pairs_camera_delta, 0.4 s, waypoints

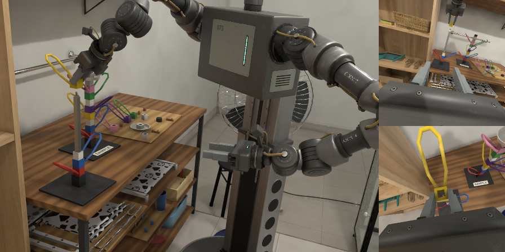R -356 -148 1197, -65 57 50, 42 -29 86, 28. L 60 70 1074, -94 -11 31, 33 -30 89, 54. Base. Camera 703, 8 -93 -35

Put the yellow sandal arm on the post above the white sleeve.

R: position x=-12 y=+142 z=+55 rotation rx=+0.0 ry=+0.1 rz=+0.1 grip=-28 | L: position x=+0 y=+0 z=+0 | base forward=+0 left=+0 turn_left=+0.0
